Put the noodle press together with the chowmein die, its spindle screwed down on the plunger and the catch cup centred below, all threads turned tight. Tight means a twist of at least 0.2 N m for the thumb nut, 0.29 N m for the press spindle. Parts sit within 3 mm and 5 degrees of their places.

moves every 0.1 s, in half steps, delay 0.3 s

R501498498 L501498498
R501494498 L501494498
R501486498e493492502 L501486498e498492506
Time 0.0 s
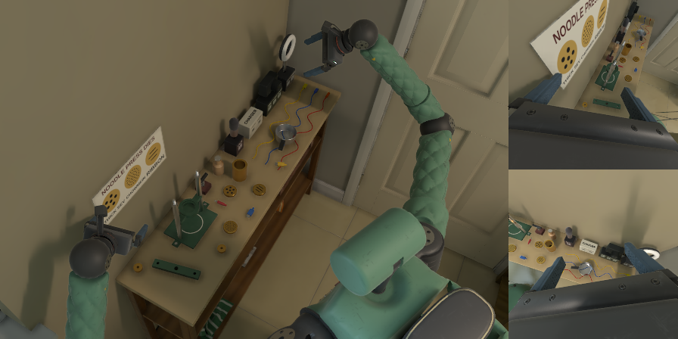C553 R552759558431567528505466594110e676813533 L422779413510560579597511478110e409846294

R502474497e494480501 L502474497e499480504
R504464498e494470501 L502464497e501468506
R504456498e493464502 L502456497e501462506
R501446498e489456504 L501446498e497454508
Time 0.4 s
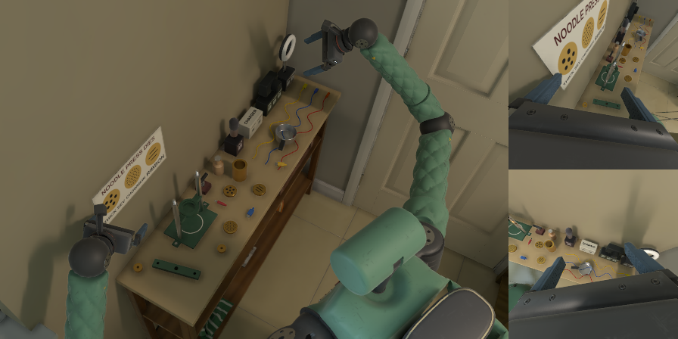C553 R552758559431567528505466594110e676812533 L422777413511560579597511478110e409845294

R501446498e486456505 L501446498e495452509
R501452498e489460504 L501452498e497458508
R501456498e490464503 L503456500e499462507
R501454498e493460502 L503454500e499460507
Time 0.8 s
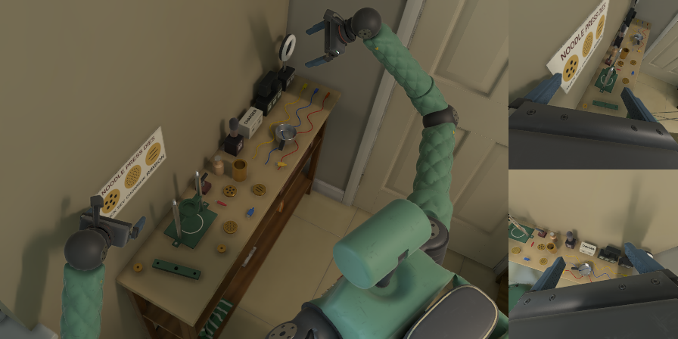C553 R552748558431567528505466594110e675803533 L422767413510560579597511478110e409836294

R502452497e493458502 L502452497e499458507
R502452497e493460502 L502452497e498458506
R501456498e492462504 L502456497e498462506
R501464498e493468502 L501464498e501468506
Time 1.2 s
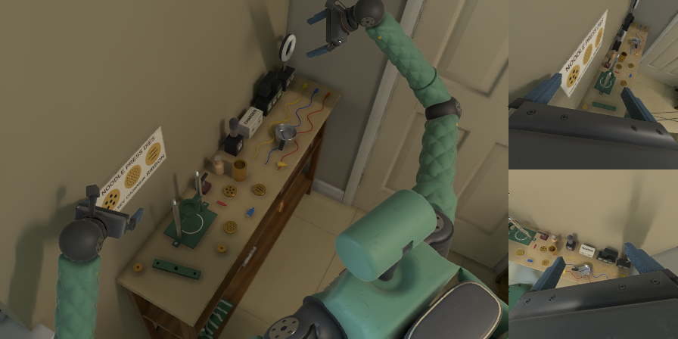C553 R552738559431567528505466594110e675794534 L422758413511560579597511478110e409826295

R503458500e493464502 L501458498e499464507
R504458498e493464502 L501458498e499462507
R502458497e493464502 L502458497e499462507
R502456497e490462503 L502456497e499462507
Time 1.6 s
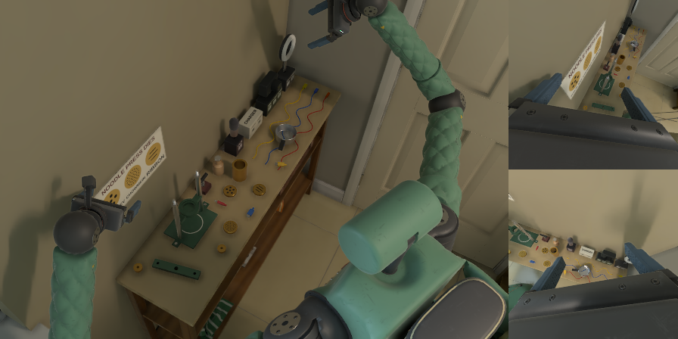C553 R552731558431567528505466594110e675785534 L422750413511560579597511478110e409817294

R501454498e492460504 L502454497e499460507
R501454498e493460502 L501454498e499458507
R501454498e492460504 L503454500e498458506
R504456498e490462503 L503456500e498460506
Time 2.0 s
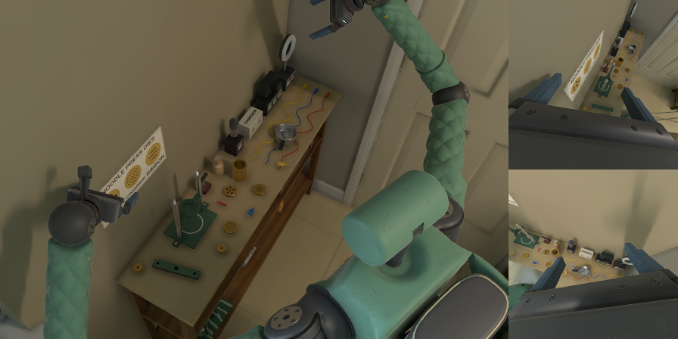C553 R552722558431567528505466594110e675776533 L422741413511560579597511478110e409808294

R504464498e494468501 L502464497e501468506
R501474498e498474499 L502474497e505478504
R501486498
L501496498
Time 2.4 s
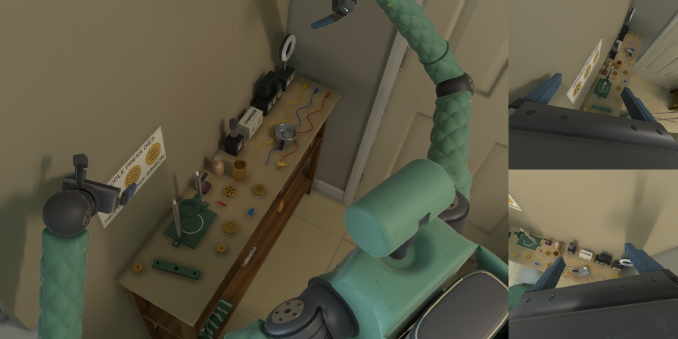C553 R552713558431567528505466594110e675767533 L422732413511560579597511478110e409799294

hold
hold
hold
R497512485
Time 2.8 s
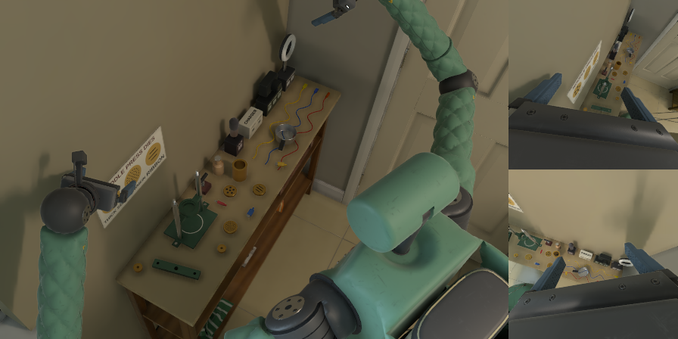C553 R552710558431567528505466594110e676763533 L422729413511560579597511478110e410796294

R491530473498502499500
R484544465496504499500
R481552463494504498500
R475566453494504498500
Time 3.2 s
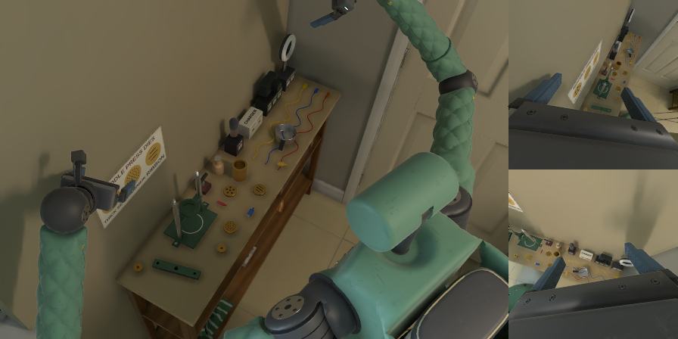C553 R551711558431567528505466594110e676764533 L422729413511560579597511478110e410796294

R470578444494506498500
R470582441494506498500
R469584438492506497500
R468582440492506497500
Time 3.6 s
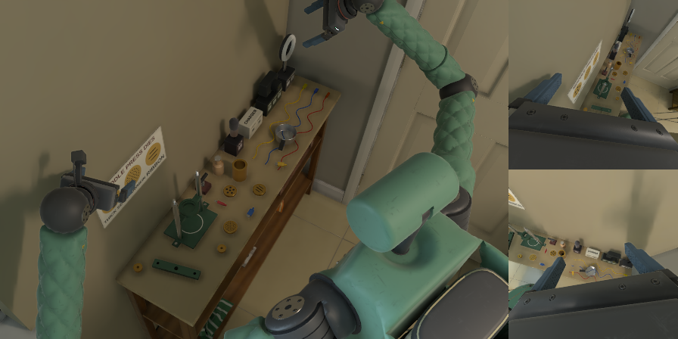C553 R546725548433569528508470595110e678768532 L422729413511560579597511478110e410796294

R468582440494506498500
R470582441494506498500
R471584440492506497500
R469584438492504497500
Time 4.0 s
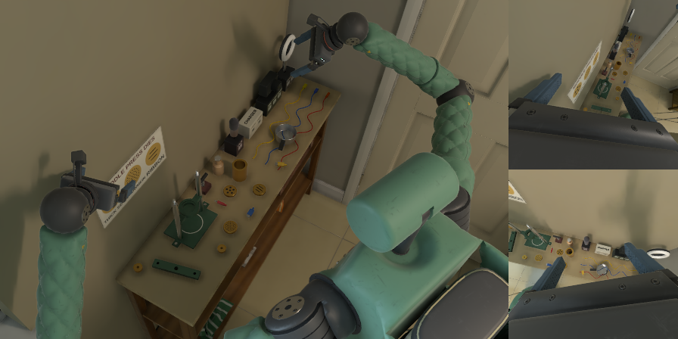C553 R539741537436572527512474596110e677774532 L422729413511560579597511478110e410796294

R468584440492504497500
R470582441492506497500
R470584441492506497500
R469584438494506498500e456546501
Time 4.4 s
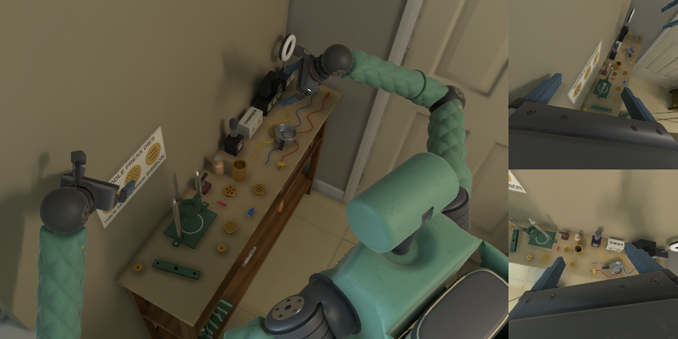C553 R532760524439574526515478596110e673781532 L422729413511560579597511478110e410796294

R471582442494506498466
R469586438492506497500
R470584441492506497500
R470584441494506498500
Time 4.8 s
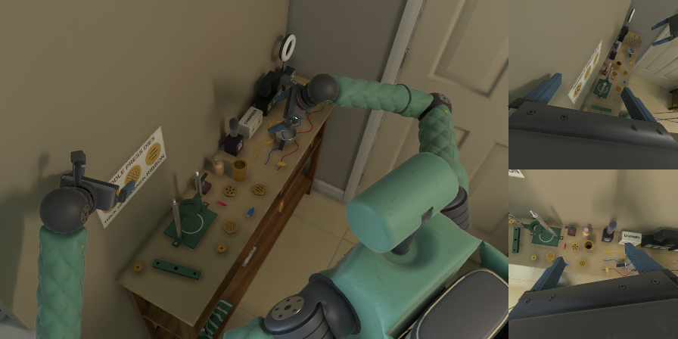C553 R525778512442577525519483597110e665790532 L422729413511560579597511478110e410796294

R471582442494506498500
R469584438492506497500
R470582441492506497500
R471582442494506498500
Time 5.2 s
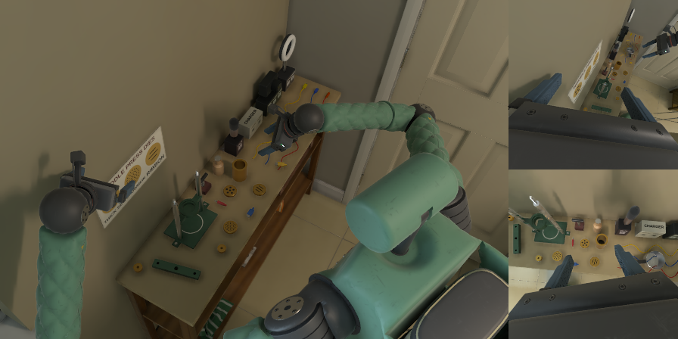C553 R517800497445580524524487596076e655802531 L422729413511560579597511478110e410796294

R471586440494506498500e450560476
R468584440492506497500
R468582443492506497500
R470584441494506498500
